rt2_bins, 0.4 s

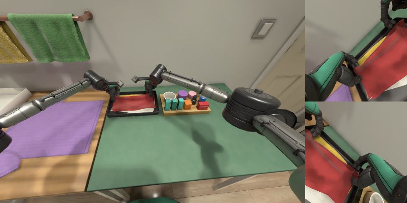R 681 -39 832, 0 0 -100, 98 18 0, 31, tips 14 24 124, 24 70 125, 7 70 125, -10 40 66, -22 39 60. L 668 168 820, -1 1 -100, -98 18 1, 30, tips 15 -24 124, 23 -69 125, 6 -70 126, -10 -40 66, -22 -39 59. Base. Head -5 36. Camera 150 -8 1280, 71 -7 -70, -9 -100 1

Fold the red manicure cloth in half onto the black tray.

0 128 128 139 128 128 128 168 128 128 128 128 129 128 128 129 128 128 128 128 128 128 128 128 128 138 128 128 128 170 128 128 128 128 127 128 128 127 128 128 128 128 128 128 128 128 128 128 128 128
